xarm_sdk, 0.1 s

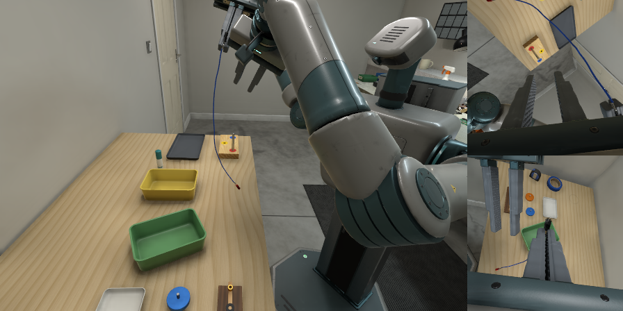R 415 -296 1344, 58 38 -72, 73 -64 26, 2. L 394 -230 1261, -28 -68 -68, 60 -67 44, 30. Camera 793 267 1403, -52 -70 -49, -81 58 3
right.set_servo_cartesian([415.0, -296.4, 1343.7, 160.5, -40.2, 61.7])
right.set_gripper_position(15)
left.set_servo_cartesian([393.6, -229.8, 1261.1, 147.3, 36.4, 20.7])
left.set_gripper_position(202)

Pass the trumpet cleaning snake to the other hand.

right.set_servo_cartesian([475.1, -281.5, 1357.7, 159.8, -41.6, 63.4])
right.set_gripper_position(0)
left.set_servo_cartesian([402.1, -199.5, 1244.2, 144.8, 31.8, 18.8])
